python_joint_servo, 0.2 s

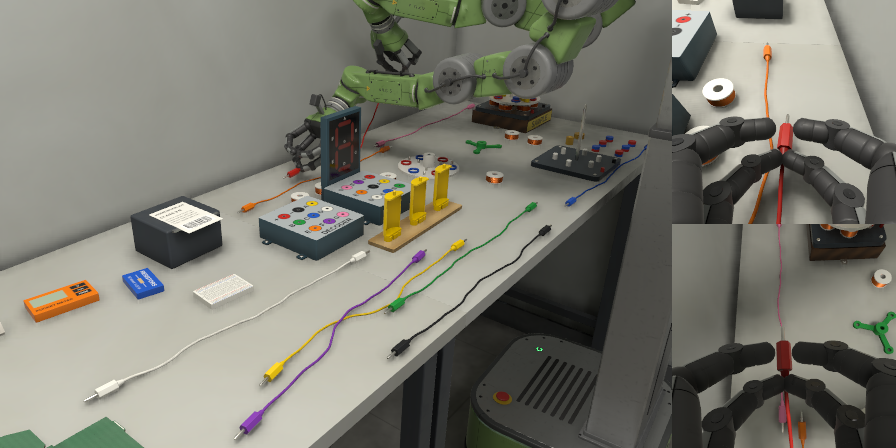R joints -29 46 46 8 75 159 -49, 598 -57 199, -2 -60 -80, -100 6 -1, 12, tips 18 -14 131, 18 14 130, -18 6 143, -18 -6 143. L joints -7 22 41 22 89 109 -29, 623 342 50, 6 82 -56, 100 -6 1, 12, tips 18 14 131, 18 -14 130, -18 -8 145, -18 6 144. Torso joints 670. Base. Camera -281 1402 560, 54 -72 -43, -80 -60 0
right.servo_j([-0.509, 0.808, 0.802, 0.144, 1.313, 2.776, -0.847])
right.gripper.move(0.012)
right.move_thumb(0.018, -0.014, 0.131)
right.move_index(0.018, 0.014, 0.130)
right.move_middle(-0.018, 0.006, 0.143)
right.move_ring(-0.018, -0.006, 0.143)
left.servo_j([-0.120, 0.379, 0.721, 0.386, 1.558, 1.903, -0.502])
left.gripper.move(0.012)
left.move_thumb(0.018, 0.014, 0.131)
left.move_index(0.018, -0.014, 0.130)
left.move_middle(-0.018, -0.008, 0.145)
left.move_ring(-0.018, 0.006, 0.144)
torso.move(0.670)
base.move(0.000, 0.000, 0.000)

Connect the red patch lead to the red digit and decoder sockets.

right.servo_j([-0.500, 0.638, 0.980, 0.186, 1.281, 2.749, -0.854])
right.move_thumb(0.018, -0.014, 0.130)
right.move_middle(-0.018, -0.006, 0.137)
right.move_ring(-0.018, 0.006, 0.137)
left.servo_j([-0.122, 0.424, 0.767, 0.360, 1.668, 1.956, -0.557])
left.move_thumb(0.018, 0.014, 0.130)
left.move_middle(-0.018, 0.001, 0.141)
left.move_ring(-0.018, -0.001, 0.141)
torso.move(0.672)
